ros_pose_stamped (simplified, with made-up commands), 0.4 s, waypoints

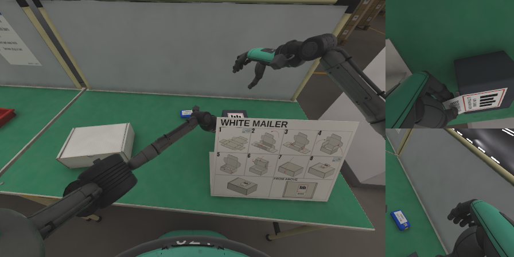R 598 -185 298, 28 19 -94, 77 54 34, 68, tips 15 5 124, 21 88 125, 4 89 125, -12 89 122, -28 91 109. L 542 -199 80, 38 -92 -11, 23 -2 97, 0, tips 15 -38 124, 21 -54 126, 4 -54 125, -12 -53 122, -27 -55 109. Base. Head 0 46. Camera 103 0 577, 66 0 -75, 0 -100 0
right_pose: {position: {x: 0.5981, y: -0.1854, z: 0.2977}, orientation: {x: 0.455, y: 0.874, z: 0.152, w: 0.083}}
right_gripper: {position: 0.0682}
right_thumb: {thumb_x: 0.0147, thumb_y: 0.0050, thumb_z: 0.1243}
right_index: {index_x: 0.0208, index_y: 0.0879, index_z: 0.1254}
right_middle: {middle_x: 0.0038, middle_y: 0.0885, middle_z: 0.1249}
right_ring: {ring_x: -0.0124, ring_y: 0.0887, ring_z: 0.1215}
right_little: {little_x: -0.0278, little_y: 0.0907, little_z: 0.1087}
left_pose: {position: {x: 0.5424, y: -0.1992, z: 0.0802}, orientation: {x: 0.710, y: 0.220, z: 0.064, w: 0.665}}
left_gripper: {position: 0.0005}
left_thumb: {thumb_x: 0.0152, thumb_y: -0.0383, thumb_z: 0.1242}
left_index: {index_x: 0.0209, index_y: -0.0539, index_z: 0.1260}
left_middle: {middle_x: 0.0040, middle_y: -0.0536, middle_z: 0.1251}
left_ring: {ring_x: -0.0123, ring_y: -0.0532, ring_z: 0.1217}
left_little: {little_x: -0.0274, little_y: -0.0548, little_z: 0.1091}
base: {forward: 0.0000, left: 0.0000, turn_left: 0.000}
head: {pan: 0.001, tilt: 0.799}

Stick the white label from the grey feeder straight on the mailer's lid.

right_pose: {position: {x: 0.5981, y: -0.1853, z: 0.2978}, orientation: {x: 0.455, y: 0.874, z: 0.152, w: 0.083}}
right_gripper: {position: 0.0684}
right_thumb: {thumb_x: 0.0145, thumb_y: 0.0052, thumb_z: 0.1242}
right_index: {index_x: 0.0207, index_y: 0.0880, index_z: 0.1254}
right_middle: {middle_x: 0.0035, middle_y: 0.0880, middle_z: 0.1249}
right_little: {little_x: -0.0277, little_y: 0.0909, little_z: 0.1090}
left_pose: {position: {x: 0.5428, y: -0.1993, z: 0.0808}, orientation: {x: 0.711, y: 0.221, z: 0.066, w: 0.664}}
left_thumb: {thumb_x: 0.0156, thumb_y: -0.0466, thumb_z: 0.1217}
left_index: {index_x: 0.0209, index_y: -0.0479, index_z: 0.1237}
left_middle: {middle_x: 0.0040, middle_y: -0.0510, middle_z: 0.1239}
left_ring: {ring_x: -0.0123, ring_y: -0.0472, ring_z: 0.1217}
left_little: {little_x: -0.0273, little_y: -0.0495, little_z: 0.1091}
base: {forward: 0.0000, left: -0.0001, turn_left: 0.000}
head: {pan: 0.003, tilt: 0.799}
